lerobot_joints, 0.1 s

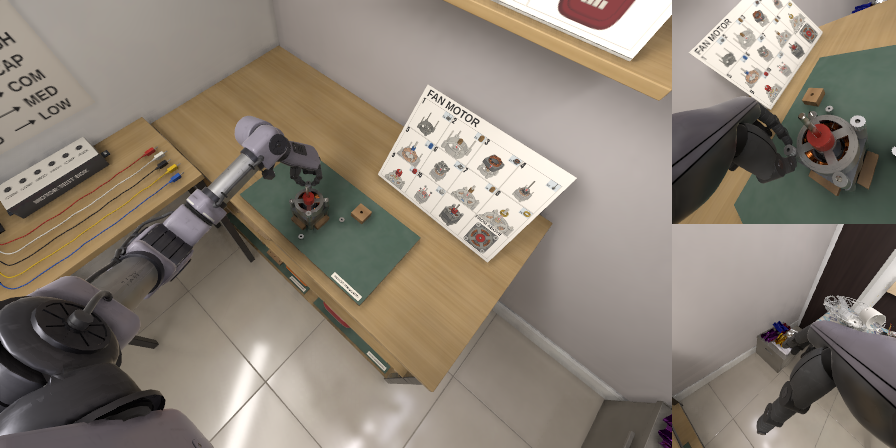R joints -3 7 135 -21 -100 67, 403 -362 247, 31 13 -94, 39 -92 0, 96, tips 15 -12 123, 26 105 124, 5 106 125, -16 106 122, -40 102 103. L joints 14 36 84 58 -70 -39, 520 447 104, -1 0 -100, -83 56 1, 7, tips 15 -31 124, 22 -61 125, 5 -45 62, -12 -42 56, -28 -39 52. Torso joints 480. Base. Head 43 63. Camera 206 43 833, 33 31 -89, 68 -73 0
{"right_j1.pos": -2.9, "right_j2.pos": 7.1, "right_j3.pos": 134.7, "right_j4.pos": -21.1, "right_j5.pos": -100.2, "right_j6.pos": 66.7, "right_grip.pos": 100, "right_thumb_x.pos": 15.0, "right_thumb_y.pos": -12.0, "right_thumb_z.pos": 123.1, "right_index_x.pos": 25.9, "right_index_y.pos": 105.4, "right_index_z.pos": 124.4, "right_middle_x.pos": 5.0, "right_middle_y.pos": 106.2, "right_middle_z.pos": 125.3, "right_ring_x.pos": -16.1, "right_ring_y.pos": 106.2, "right_ring_z.pos": 121.7, "right_little_x.pos": -39.7, "right_little_y.pos": 102.0, "right_little_z.pos": 103.2, "left_j1.pos": 13.7, "left_j2.pos": 35.7, "left_j3.pos": 84.5, "left_j4.pos": 57.5, "left_j5.pos": -70.2, "left_j6.pos": -39.3, "left_grip.pos": 7, "left_thumb_x.pos": 15.3, "left_thumb_y.pos": -31.3, "left_thumb_z.pos": 123.6, "left_index_x.pos": 21.7, "left_index_y.pos": -61.2, "left_index_z.pos": 124.8, "left_middle_x.pos": 5.0, "left_middle_y.pos": -44.6, "left_middle_z.pos": 62.4, "left_ring_x.pos": -11.7, "left_ring_y.pos": -41.8, "left_ring_z.pos": 56.1, "left_little_x.pos": -27.5, "left_little_y.pos": -39.2, "left_little_z.pos": 51.8, "t1.pos": 480.4, "forward.pos": 0.0, "left.pos": 0.0, "turn_left.pos": 0.0, "pan.pos": 43.2, "tilt.pos": 63.1}

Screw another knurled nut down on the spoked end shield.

{"right_j1.pos": -2.9, "right_j2.pos": 7.0, "right_j3.pos": 134.6, "right_j4.pos": -21.3, "right_j5.pos": -100.2, "right_j6.pos": 66.6, "right_grip.pos": 100, "right_thumb_x.pos": 15.0, "right_thumb_y.pos": -11.9, "right_thumb_z.pos": 123.1, "right_index_x.pos": 25.9, "right_index_y.pos": 105.4, "right_index_z.pos": 124.4, "right_middle_x.pos": 5.0, "right_middle_y.pos": 106.2, "right_middle_z.pos": 125.3, "right_ring_x.pos": -16.1, "right_ring_y.pos": 106.2, "right_ring_z.pos": 121.8, "right_little_x.pos": -39.7, "right_little_y.pos": 102.0, "right_little_z.pos": 103.2, "left_j1.pos": 7.4, "left_j2.pos": 32.3, "left_j3.pos": 92.6, "left_j4.pos": 38.0, "left_j5.pos": -62.8, "left_j6.pos": -9.1, "left_grip.pos": 7, "left_thumb_x.pos": 15.3, "left_thumb_y.pos": -30.4, "left_thumb_z.pos": 123.6, "left_index_x.pos": 21.6, "left_index_y.pos": -60.9, "left_index_z.pos": 124.8, "left_middle_x.pos": 5.0, "left_middle_y.pos": -43.6, "left_middle_z.pos": 65.4, "left_ring_x.pos": -11.7, "left_ring_y.pos": -40.8, "left_ring_z.pos": 58.1, "left_little_x.pos": -27.5, "left_little_y.pos": -38.2, "left_little_z.pos": 53.8, "t1.pos": 480.4, "forward.pos": 0.0, "left.pos": 0.0, "turn_left.pos": 0.0, "pan.pos": 43.2, "tilt.pos": 63.1}
